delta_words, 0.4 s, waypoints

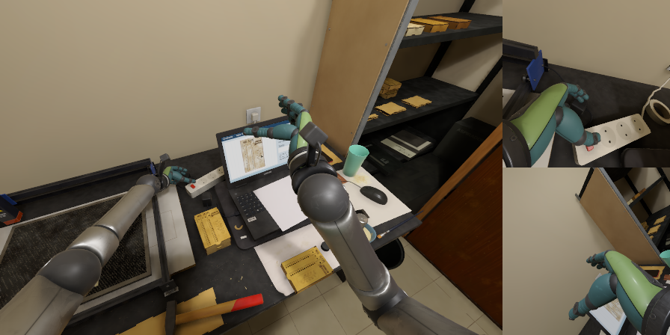R 34 227 407, -71 9 69, 66 -24 71, 96, tips 15 -12 123, 21 106 124, 4 106 125, -13 107 122, -28 104 102. L -273 642 631, 65 64 42, 63 -14 -76, 75, tips 15 -2 124, 23 -91 125, 7 -93 125, -10 -40 66, -21 -39 60. Camera 697, 0 68 73, 100 0 0

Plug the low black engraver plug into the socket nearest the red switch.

R right 0 L right 5 up 5 near 16 tipnear 2 cw 8 tipright 2 close 1t500500500i500500500m497503500r500499499l500500500
